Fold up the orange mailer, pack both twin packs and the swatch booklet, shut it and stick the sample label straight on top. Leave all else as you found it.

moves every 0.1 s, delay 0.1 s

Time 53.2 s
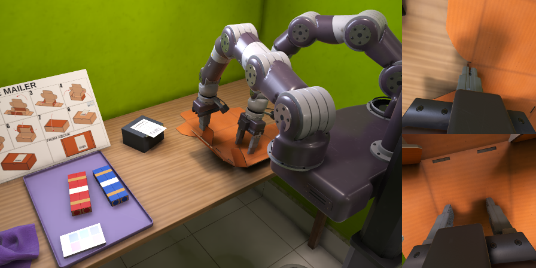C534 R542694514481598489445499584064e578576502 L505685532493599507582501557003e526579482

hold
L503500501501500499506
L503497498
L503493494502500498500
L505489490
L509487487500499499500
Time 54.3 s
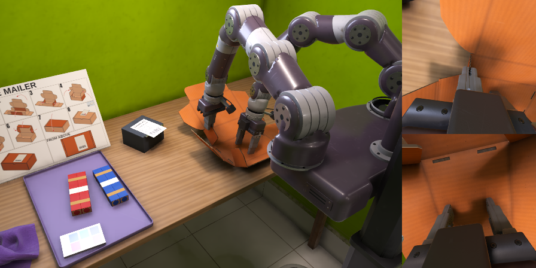C534 R542694514481598489445499584064e578576502 L510679523492599512583500556003e529564478

L518499480500499499500
L518502480
L517505481499501499500
L515508483499501499500
L514510484
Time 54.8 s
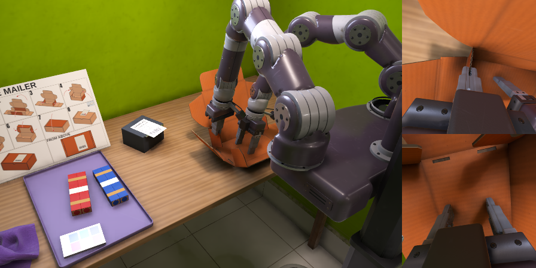C534 R542694514481598489445499584064e578576502 L516678513491599513582500557003e532559477

L513512486499501499500
L512512488
L509510492
hold
hold
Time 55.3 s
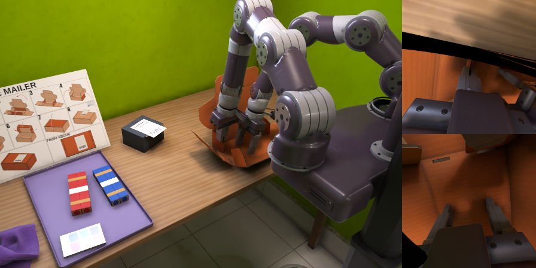C534 R542694514481598489445499584064e578576502 L520682508490599514581500558003e533560477

hold
R504486500500500500497
R510465502502500498484
R521455506505499496500
R534459508507499493486
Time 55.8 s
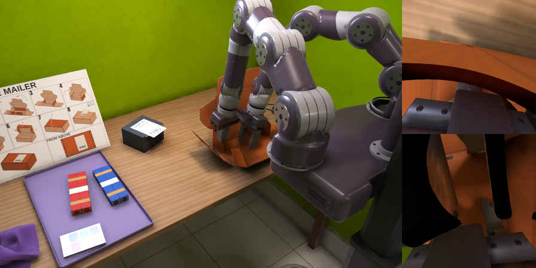C534 R544687515483598490445499584048e579569501 L520682508491599513582500557003e533559477

R540464510508499492500
R542468510508499492500
R547479508506499494500
R549492506504500496500
R545506504
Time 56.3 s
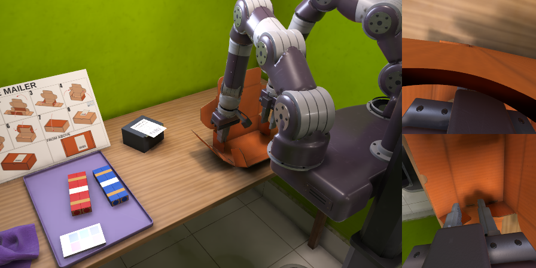C534 R566669518495600503443495582034e590548499 L520682508491599513582500557002e533560477

R536515504
R514514511
R493508519
R483505523500500500497
R482509523500500500497
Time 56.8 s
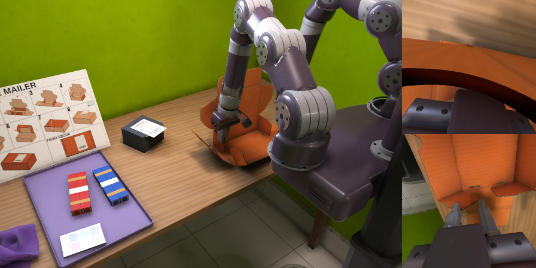C534 R578673524497600504443495582034e594550505 L521682508491599513582500557002e533560477

R483512522
R486514519
R492512511
R498509503
R501506499501500500503
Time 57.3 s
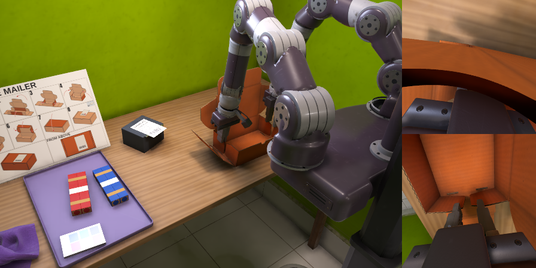C534 R570678535497600503443496582030e591558510 L521682508491599513582500557002e533560477

R501506499501500500503
hold
hold
hold
hold
L502503497499500499528
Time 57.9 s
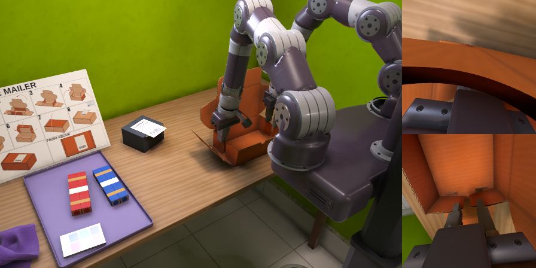C534 R570678535497600504443495582030e591558510 L521682508491599513582500557002e533560477

hold
hold
hold
L501493497
R501508498 L503480492498500498500
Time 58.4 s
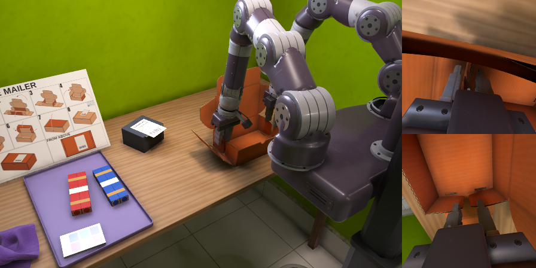C534 R570678535497600505443494582031e591558510 L521683507492599512582500557030e533560477

L505470489496500496500
R501509498 L503468487496500494480
L492466482501500492500
L480464477506500489478
L471468473509500488500
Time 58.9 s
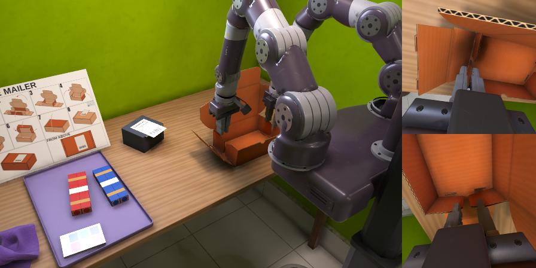C534 R570678535496600505443494582031e591558510 L519666499502599511582492557000e531546469

L465477469511500487500
L462491467513499487500
L461504468515499487500
L474524477514499487500
L491540488512499487500
